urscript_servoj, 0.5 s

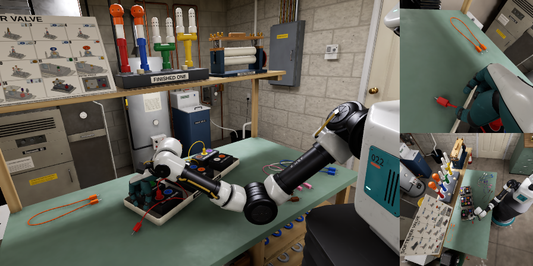R joints 42 5 86 -6 -88 31, 628 -291 86, 9 15 -98, 86 -51 0, 16, tips 15 26 124, 15 68 125, 7 44 74, -10 40 66, -21 40 59. Torso joints 326. Base. Camera 427 356 547, -2 -95 -32, -100 4 -6
servoj([0.7260, 0.0938, 1.5056, -0.0960, -1.5334, 0.5366])
rq_move(214)
set_thumb([0.015, 0.026, 0.124])
set_index([0.015, 0.068, 0.125])
set_middle([0.007, 0.044, 0.074])
set_ring([-0.010, 0.040, 0.066])
set_little([-0.021, 0.040, 0.059])
set_torso([0.326])
set_base([0.000, 0.000, 0.0000])

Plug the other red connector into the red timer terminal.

servoj([0.6893, 0.0407, 1.4724, -0.2367, -1.4953, 0.6666])
set_little([-0.021, 0.040, 0.060])
